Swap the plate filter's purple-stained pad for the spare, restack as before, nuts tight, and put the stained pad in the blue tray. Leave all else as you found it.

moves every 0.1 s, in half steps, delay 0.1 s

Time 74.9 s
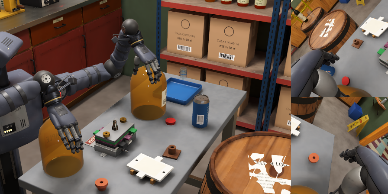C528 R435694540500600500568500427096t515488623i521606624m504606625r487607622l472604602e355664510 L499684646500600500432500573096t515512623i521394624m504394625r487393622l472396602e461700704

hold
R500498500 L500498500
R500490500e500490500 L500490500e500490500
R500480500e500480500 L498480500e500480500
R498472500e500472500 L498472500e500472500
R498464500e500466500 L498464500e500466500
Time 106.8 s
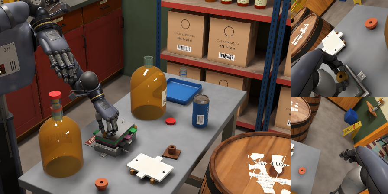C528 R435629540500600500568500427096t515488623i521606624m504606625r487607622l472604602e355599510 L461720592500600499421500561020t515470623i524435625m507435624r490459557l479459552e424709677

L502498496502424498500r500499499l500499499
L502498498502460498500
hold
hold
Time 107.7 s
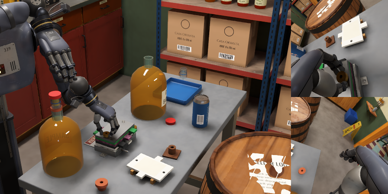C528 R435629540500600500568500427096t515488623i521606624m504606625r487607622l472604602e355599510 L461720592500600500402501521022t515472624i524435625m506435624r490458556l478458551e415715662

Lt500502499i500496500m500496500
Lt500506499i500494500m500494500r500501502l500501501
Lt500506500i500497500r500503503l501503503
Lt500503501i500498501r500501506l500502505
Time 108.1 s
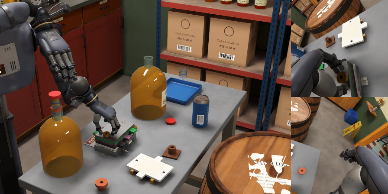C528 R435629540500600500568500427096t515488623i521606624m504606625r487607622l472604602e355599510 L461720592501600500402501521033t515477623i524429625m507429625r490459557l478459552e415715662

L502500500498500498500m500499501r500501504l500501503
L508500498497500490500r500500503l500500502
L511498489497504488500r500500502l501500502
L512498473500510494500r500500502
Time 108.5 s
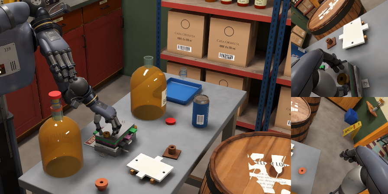C528 R435629540500600500568500427096t515488623i521606624m504606625r487607622l472604602e355599510 L463720591505600499402505521037t515480624i524428626m507428625r490460562l478461556e415715663

L520498467500514498500r500500502
L530500470500514500500t502495500r500500502l500500502
L537500488500514500500t501492500r500500502
L539500508500516500500t499491500l500500502
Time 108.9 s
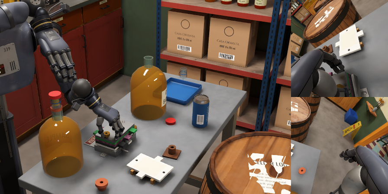C528 R435629539500600500568500427096t515488623i521606624m504606625r487607622l472604602e355599510 L467720585506600498405506530041t518484625i524428626m507428626r490460565l479461558e419714660

L530500528500516500500t496492499
L512502539500514500500t494495499
L490502539500516500500t493501499
L470500528500516500500t494504500
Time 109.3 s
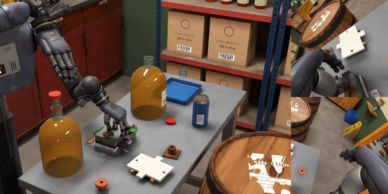C528 R436629540500600500568500427096t515488623i521606624m504606625r487607622l472604602e355599510 L472720590506600498409506540028t517471623i524428626m507428626r490460566l479461560e422712667

L461500510500516500500t497507501
L459500491500516500500t499508501e495496516
L466502474500516500500t502508501
L480500461500514502500t506506501
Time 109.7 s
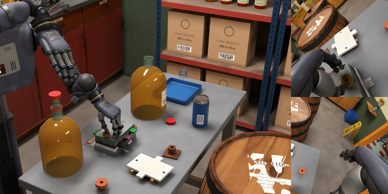C528 R436629540500600500568500427096t515488623i521606624m504606625r487607622l472604602e355599510 L464720592506600497414507551035t507478623i524428626m507428626r490460566l479461560e420711674

L497500456500514502500t508502501
L518500461500514500500t508497501
L533502476498514500500t506493500
L542500495498514500500t503491500
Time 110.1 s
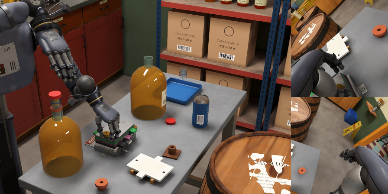C528 R435629540500600500568500427096t515488623i521606624m504606625r487607622l472604602e355599510 L464719584505600497420506560044t517487625i524428626m507428626r490460566l479461560e424711669

L537500516500516500500t499491499
L526500532500516498500t494493499
L506500540500516500500
L484502539500516500500t491505501
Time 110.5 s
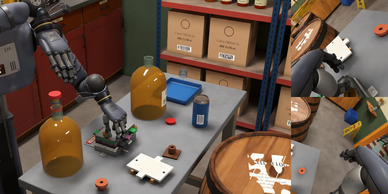C528 R436629539500600500568500427096t515488623i521606624m504606625r487607622l472604602e355599510 L470719587505600495427507568027t521470623i524428626m507428626r490460566l479461560e429708674

L468502526500516500500t493509502
L456502507500514500500t497512502
L457502485500514500500t500512502
L466502468500516502500t505509501
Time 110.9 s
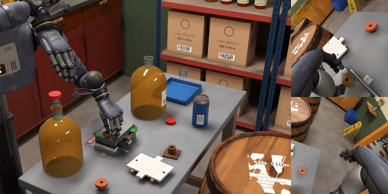C528 R436629540500600500568500427096t515488623i521606624m504606625r487607622l472604602e355599510 L464719591505600495435507576034t508477624i524428626m507428626r490460566l479461560e427705682

L485500459500516502500t507504501
L506500460500514500500t508499500
L522500469500514500500t506495500
L535500484500514500500t502491500
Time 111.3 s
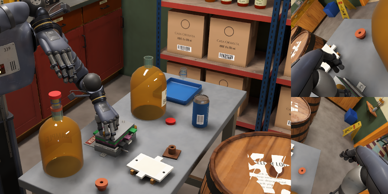C528 R435629540500600500568500427096t515488623i521606624m504606625r487607622l472604602e355599510 L462719583504600495444506583046t517489625i524428626m507428626r490460566l479461560e430706677

L538500504498516500500t498489499
L535500522498516498500t494490499
L524500537500514498500t492496499
L503504544502516500500t489503501
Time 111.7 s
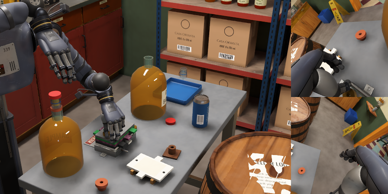C528 R435629539500600500568500427096t515488623i521606624m504606625r487607622l472604602e355599510 L468719583503600494453507588027t523470623i524428626m507428626r490460566l479461560e435703679

L480504539502516500500t490509502
L461504524500516500500t493514503
L454502503500516500500t498514502
L457502481500516502500t504511501
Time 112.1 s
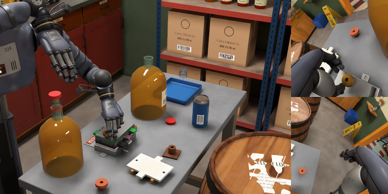C528 R436629540500600500568500427096t515488623i521606624m504606625r487607622l472604602e355599510 L464719590503600494463507593033t507475624i524428626m507428626r490460566l479461560e435699687

L472502466500514502500t507506501
L491500458500514500500t508501501
L512500463500516500500t507495500
L528500474500516500500t504490500
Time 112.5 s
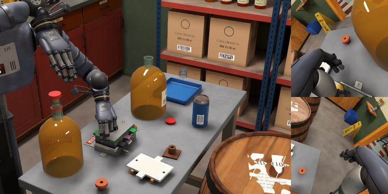C528 R435629540500600500568500427096t515488623i521606624m504606625r487607622l472604602e355599510 L459719583502600494474506596048t515491625i524428626m507428626r490460566l479461560e437700684

L538500492500514500500t499488499
L541500509498514500500t494489499
L536500526498516498500t491491499
L521502541500516498500t489500500
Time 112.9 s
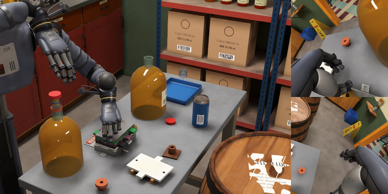C528 R435629539500600500568500427096t515488623i521606624m504606625r487607622l472604602e355599510 L465718582501600493484507599028t525471623i524428626m507428626r490460566l479461560e443697681

L497504544502516500500t488508501
L472504538502516500500t491514503
L457502519500516500500t496516503
L452502497500516502500t503514503
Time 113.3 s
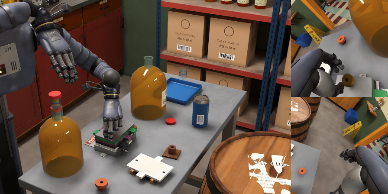C528 R436629540500600500568500427096t515488623i521606624m504606625r487607622l472604602e355599510 L463719589501600494495506600031t506474623i524428626m507428626r490460566l479461560e443692689

L463502478500516500500t507507501
L480502463500514500500t507501501
L502502460500514500500t505497500
L520500467500516500500t502494500
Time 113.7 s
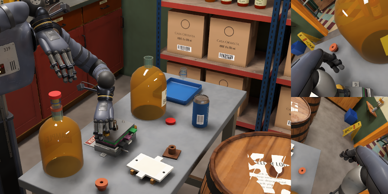C528 R435629540500600500568500427096t515488623i521606624m504606625r487607622l472604602e355599510 L456719584500600494506506600045t516488625i524428626m507428626r490460566l479461560e444693687

L533500482500516500500t498493499
L542500499498514500500t493494499
L539502520500514500500t491500500
L524502537500516500500t493505501e503484524
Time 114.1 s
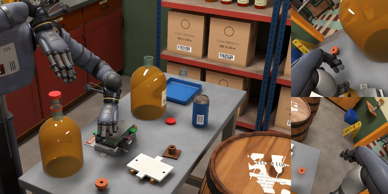C528 R435629539500600500568500427096t515488623i521606624m504606625r487607622l472604602e355599510 L461718580499600494516506599031t520473623i524428626m507428626r490460566l479461560e449692681

L505502544500516500500t496508501
L482500539500516500500t499506501
L476500530504512498500t501504501
L487500519510506497500t503502501
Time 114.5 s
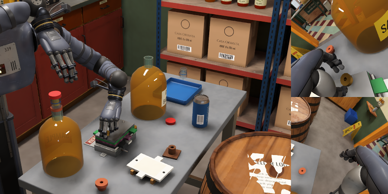C528 R436629540500600500568500427096t515488623i521606624m504606625r487607622l472604602e355599510 L462719589499600494528506596038t511481624i524428626m507428626r490460566l479461560e449689687

L501502510510500497500t503499500
L504500504506500498500t503498500
L502500502502500500500
hold
